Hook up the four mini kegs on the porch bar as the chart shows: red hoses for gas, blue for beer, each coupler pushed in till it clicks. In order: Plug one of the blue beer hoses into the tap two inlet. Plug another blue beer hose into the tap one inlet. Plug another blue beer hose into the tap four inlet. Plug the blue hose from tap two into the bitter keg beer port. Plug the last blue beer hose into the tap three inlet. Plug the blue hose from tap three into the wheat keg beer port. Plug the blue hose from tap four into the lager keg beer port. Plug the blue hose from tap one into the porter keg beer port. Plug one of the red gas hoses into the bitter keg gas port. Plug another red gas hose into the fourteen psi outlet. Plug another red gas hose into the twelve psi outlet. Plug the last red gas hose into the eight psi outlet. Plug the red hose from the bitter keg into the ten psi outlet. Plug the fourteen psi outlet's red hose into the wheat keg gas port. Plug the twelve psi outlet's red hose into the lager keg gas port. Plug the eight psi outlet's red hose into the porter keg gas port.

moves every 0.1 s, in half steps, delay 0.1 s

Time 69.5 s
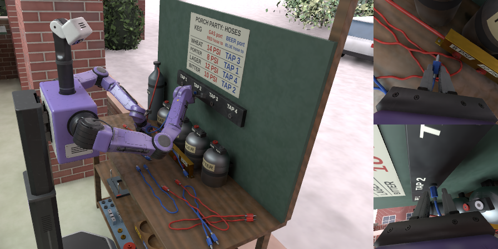C527 R522660651530531590520590462031e484671523 L461734649527591533579499438018e385652678

R511550324473526508500 L545366565499518501500
R520566327470528511500 L552356577499520501500e467448508
R528576330468530512500 L555350580499522501500
R534584331467532514500 L559350581499524501500
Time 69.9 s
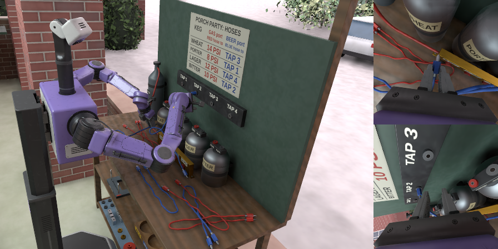C527 R523666622540544580510585448031e487671500 L467714656528591530573500431018e380644680

R538590332465534512500e478488391 L562350581499528501500
R541592332465534512500 L558348580497528503500
R540594335465534512500 L551344575497528503500
R539592334465534512500 L547344573499526501500
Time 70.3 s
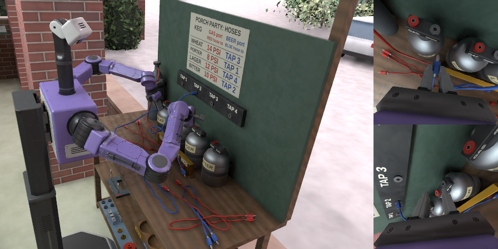C527 R528679596549559564495575434031e484670482 L476690669531592525563500422018e379636679

R536592333465534512500 L550352571499524501500
R534592331464534511500 L561382569500518500500
R532590329464534511500 L570418563500512500500
R530590326464534511500 L557454546500508500500
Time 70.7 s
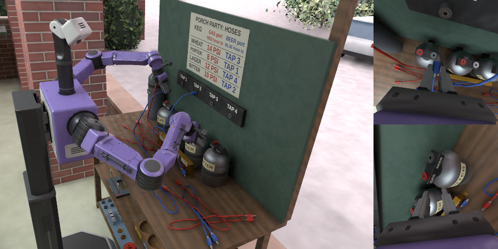C527 R534693571555572543478562424031e478666468 L484668681533592520552500415018e383628676

R527586326465534512500
R520584324467534511500
R514580324465534509500
R509576323467534508500
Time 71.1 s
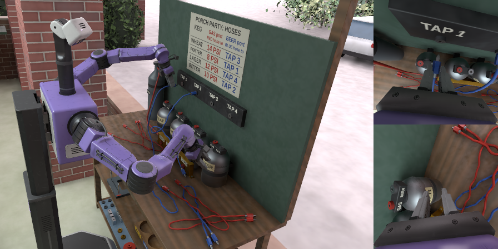C527 R539707544556581519461546420031e472661458 L491662686533592519549500413018e390626672

R509572323465534509500
R507570322464534511500
R506566320462536512500
R506560320461538513500 L500500500
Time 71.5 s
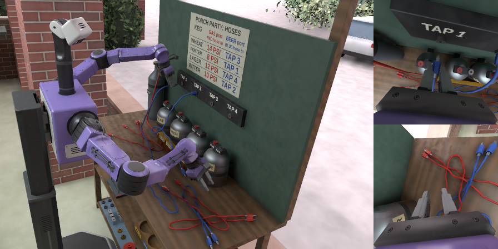C527 R540717521554584497447532421031e466657451 L491662686534592519549500413018e390626672

R503554326462540515500
R502554346464538514500
R500556377468534512500e504522507
R500544419477524510500
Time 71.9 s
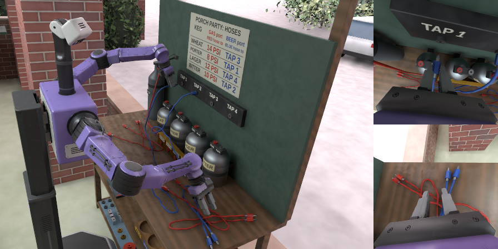C527 R541728490543584468429510431031e464656449 L491662686534592519549500413018e390626672

hold
hold
hold
hold
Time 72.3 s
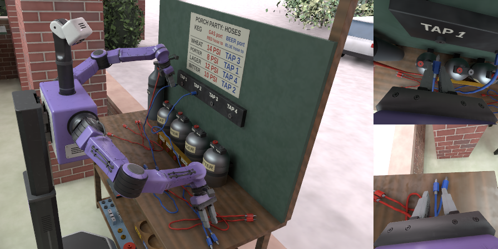C527 R541733480535582455422500438031e465659450 L491662686533592519549500413018e390626671

hold
hold
hold
hold
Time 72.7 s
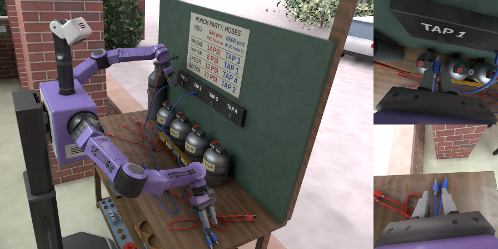C527 R541733480535582455421500438031e465659450 L491662686534592519549500413018e390626671

hold
hold
hold
hold
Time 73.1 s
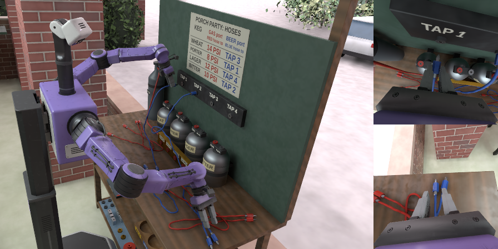C527 R541733480535582455421500438031e465659450 L491662686534592519549500413018e390626671

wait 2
L512498508499498501500
L525498516500496503500
L533498519500496503500
L536498519
